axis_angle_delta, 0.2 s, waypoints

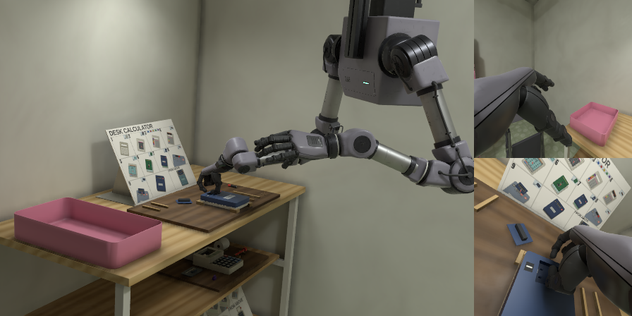R 427 -425 825, 2 -4 -100, 55 -84 5, 7, tips 14 30 108, 22 59 110, 5 45 63, -12 43 56, -28 40 51. L 436 251 1125, 61 -53 -59, -79 -33 -52, 96, tips 15 12 123, 26 -105 124, 5 -106 125, -16 -106 122, -40 -102 103. Base. Camera 955 1629 1433, -29 -93 -21, -96 28 7

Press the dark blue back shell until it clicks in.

right position: -0.3 0.3 0.8; rotation: 0.66 0.01 0.75 0.3; gripper: 0.5; thumb: 0.1 0.3 0.1; index: 0.0 0.1 0.0; middle: 0.0 -0.1 0.5; ring: 0.0 -0.1 0.5; little: 0.0 -0.1 0.4
left position: 0.0 0.0 0.0
base: 0.0 0.0 0.0
